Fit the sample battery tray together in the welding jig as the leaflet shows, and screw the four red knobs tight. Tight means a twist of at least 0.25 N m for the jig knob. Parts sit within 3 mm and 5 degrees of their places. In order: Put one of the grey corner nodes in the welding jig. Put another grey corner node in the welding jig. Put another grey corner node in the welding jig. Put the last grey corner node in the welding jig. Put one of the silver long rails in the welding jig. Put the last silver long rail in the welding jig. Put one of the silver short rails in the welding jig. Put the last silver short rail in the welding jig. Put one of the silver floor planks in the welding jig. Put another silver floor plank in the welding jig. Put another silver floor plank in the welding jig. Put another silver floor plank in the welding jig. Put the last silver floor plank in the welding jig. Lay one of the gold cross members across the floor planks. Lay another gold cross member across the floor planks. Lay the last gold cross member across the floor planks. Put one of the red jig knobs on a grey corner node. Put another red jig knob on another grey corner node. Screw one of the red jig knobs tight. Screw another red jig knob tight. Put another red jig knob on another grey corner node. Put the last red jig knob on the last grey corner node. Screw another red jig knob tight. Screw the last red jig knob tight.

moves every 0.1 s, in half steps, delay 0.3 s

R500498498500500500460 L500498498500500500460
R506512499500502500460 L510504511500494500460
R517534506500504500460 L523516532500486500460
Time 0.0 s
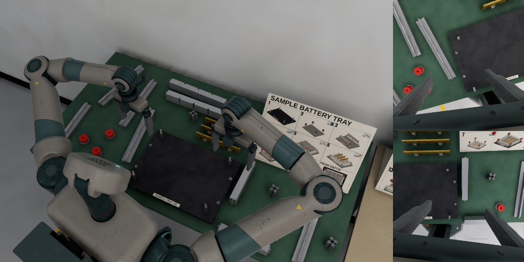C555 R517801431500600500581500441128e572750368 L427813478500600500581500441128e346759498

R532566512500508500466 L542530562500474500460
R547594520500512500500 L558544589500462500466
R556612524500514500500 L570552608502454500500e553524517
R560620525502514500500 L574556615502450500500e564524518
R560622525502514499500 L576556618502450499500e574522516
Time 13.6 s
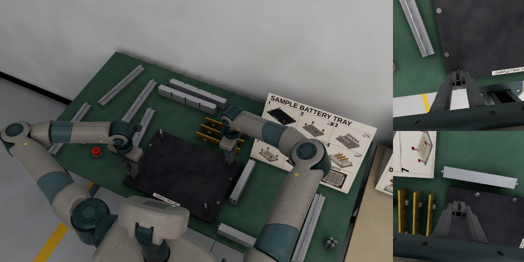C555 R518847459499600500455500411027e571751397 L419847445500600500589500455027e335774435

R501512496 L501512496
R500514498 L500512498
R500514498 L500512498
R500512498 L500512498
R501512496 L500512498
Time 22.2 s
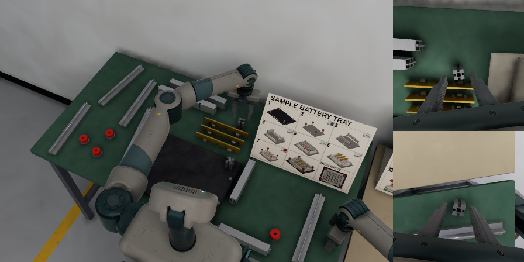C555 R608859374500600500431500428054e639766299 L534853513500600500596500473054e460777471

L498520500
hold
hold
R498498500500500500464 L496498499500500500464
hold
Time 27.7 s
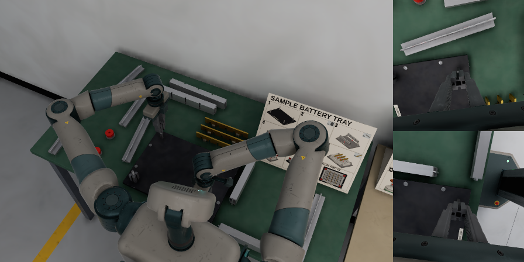C555 R493843408500600500455500411027e573749412 L445843496500600500545500589028e369774459

R500512498 L502512499
R500512498 L500512498
R500512498 L500512498
R501512496 L501512496
R501514496 L501510496
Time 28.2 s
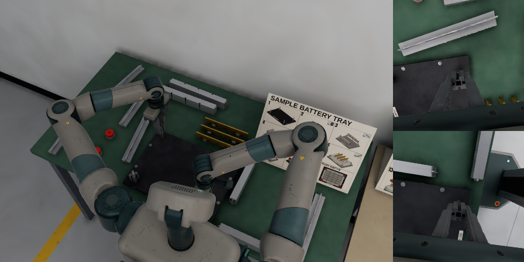C555 R493846408500600500455500411027e573752413 L445846496500600500545501589028e369775460

R500514498 L501510496
R500514498 L500512498
R500512498 L500512498
R500512498 L503514497
R500512498 L503512497
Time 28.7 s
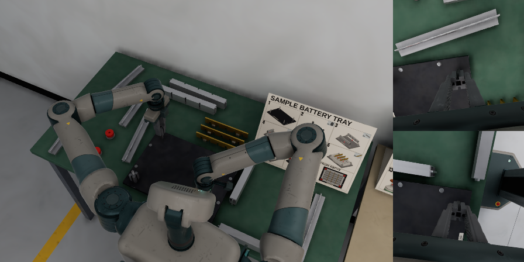C555 R493850408500600500455500411027e572754413 L445849496500600500545500589028e369776459

R501512496 L503510497
R503512497 L503512497
R503512497 L503512497500500498500
R501512496 L503512497
R501514496 L500512498
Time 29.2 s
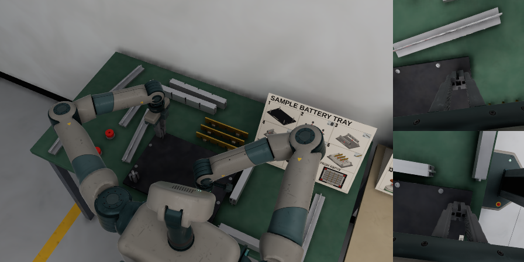C555 R493853408500600500455500411027e572757414 L445852496500600500545500589028e369777460

R501514496 L500512498
R501514496 L501512496
R501512496 L501510496
R501512496 L501510496
R501512496 L502512499
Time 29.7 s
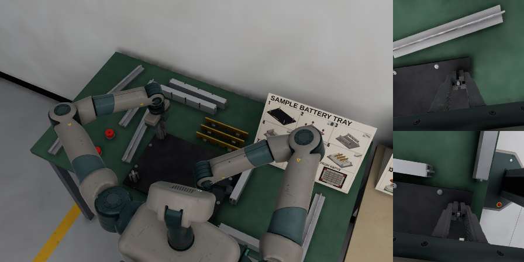C555 R493856408500600500455500411027e572759414 L445856496500600500545500589028e369778459

R501514496 L502512499
R501514496e500506502 L502512499
R501512496 L501510496
hold
hold
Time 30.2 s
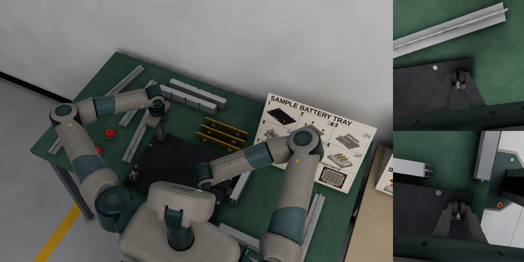C555 R493859408500600500455500411027e572762414 L445859496500600500545500589028e369780459

R501504496500500500517 L501500496500500500516
R501502496 L503498497
R500496498 L503494497
R500484498 L500486498
R500474498 L500476498
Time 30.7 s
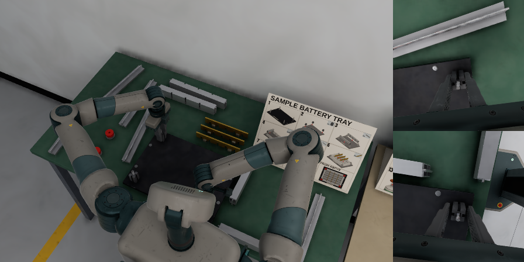C555 R493860408500600500455500411044e571762415 L445860496500600500545500589043e369780459

R500452498 L499454498
R504428499 L502430500e500472502
R521400497 L508406508e508460508
R547386493 L521396524
R583394488 L544426554
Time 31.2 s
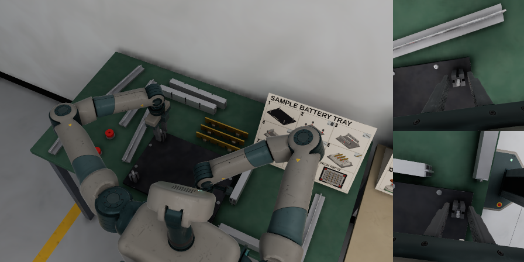C555 R493855408500600500455500411044e572760414 L445855496500600500545500589044e369779459

R614408487e617436418 L566466584
R633426486e631450403 L581502605
R642434486498500500516e635460389 L586518612500500500510
R642438484e631472380 L585522614
R643438482e623480370 L580522608
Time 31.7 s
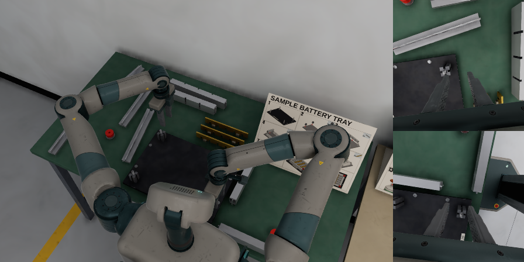C555 R507834407500600501455500411044e586744404 L453841506501600500545500589044e376773464

R643438482e615486361 L570516593
R643438482 L555512571
R642438484 L533508543
R642438484 L514504520504500501500
R642438484e567508362
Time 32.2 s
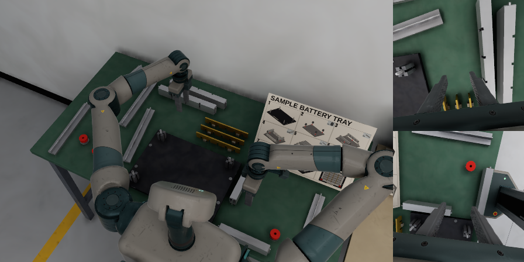C555 R537821404499600500455500411060e613737378 L470845529501600498545501589054e403774474

R642438484e555512367 L500498500
R644438484e543512377
R644438486e534516389
R645438487e524516401
R644438486e520516412
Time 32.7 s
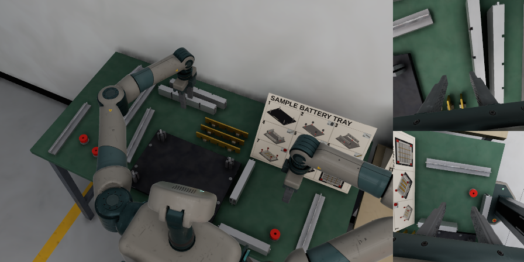C555 R567808400499600500455500411060e630738346 L473846533500600500545500589054e410775475

R644438486e514514427
R639438487e509510440
R618448488
R593460490
R555476493
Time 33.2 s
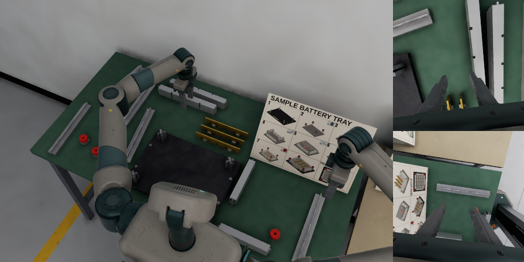C555 R598795397499600500455499411060e636742324 L473846533500600500545500589054e410775475

hold
R506494499
hold
hold
hold
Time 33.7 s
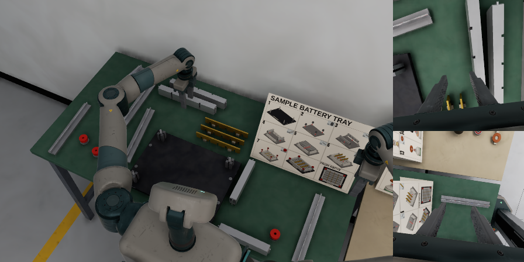C555 R613788395499600500455499411060e637743317 L474846533500600500545500589054e410775475

hold
R496500499 L496498499
hold
hold
R496498499
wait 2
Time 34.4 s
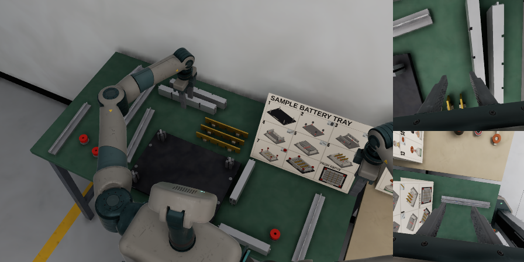C555 R613788396500600500455500411060e637743317 L473846533500600500545500589054e410775475

B504502500
B514509500
B526517500
B533522500
B533522501
B524516501
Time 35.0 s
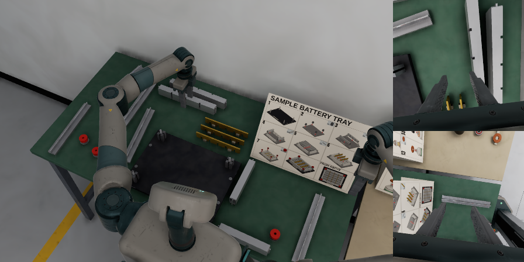C555 R613788397500600500455500411060e637743320 L473845534500600500545500589054e410775477

L498490491
hold
hold
hold
hold
